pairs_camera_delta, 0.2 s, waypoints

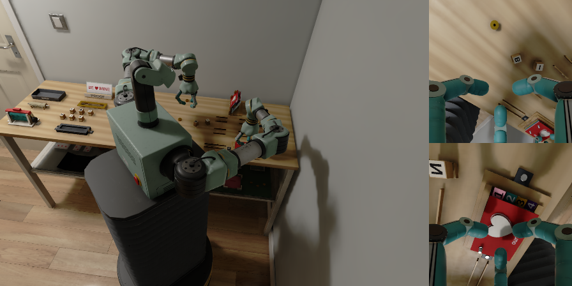R 172 6 1372, -5 72 69, -26 66 -71, 36, tips 0 -26 133, 23 13 133, -22 13 133. L -134 -204 1397, -5 72 69, 46 -59 66, 36, tips 0 26 132, 22 -13 132, -23 -13 132. Base. Camera 990, 5 -72 -69

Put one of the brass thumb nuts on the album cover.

R: position x=+7 y=-8 z=-5 grip=-1 thumb thumb_x=+0 thumb_y=+0 thumb_z=+0 index index_x=+0 index_y=+0 index_z=+0 middle middle_x=+1 middle_y=+0 middle_z=+0 | L: position x=+0 y=+0 z=+0 rotation rx=+0.1 ry=-0.1 rz=+0.1 grip=+1 thumb thumb_x=+0 thumb_y=+0 thumb_z=+0 index index_x=+0 index_y=+0 index_z=+0 middle middle_x=+0 middle_y=+0 middle_z=+0 | base forward=+0 left=+0 turn_left=+0.0
